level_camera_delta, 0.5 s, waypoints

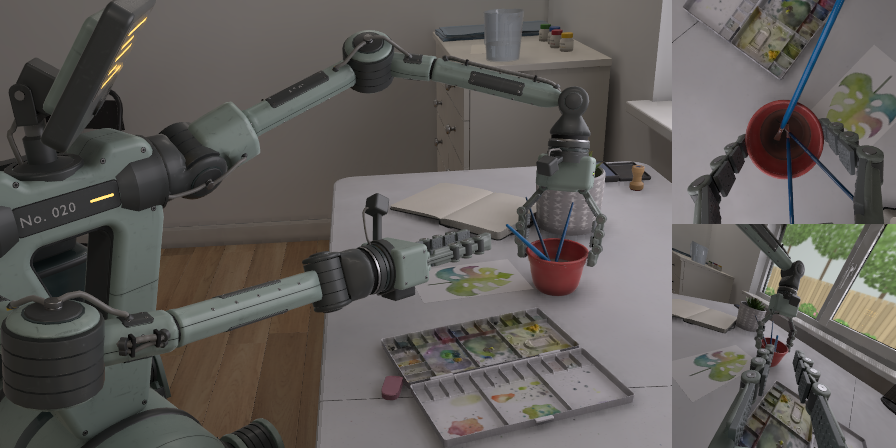R 160 424 933, 81 9 58, 58 -18 -79, 30. L 324 514 1056, -14 95 -28, -90 0 44, 96. Camera 573, -3 38 92, 100 7 0

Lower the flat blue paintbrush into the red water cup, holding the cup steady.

R477481484500499500500 L517500547500500500496
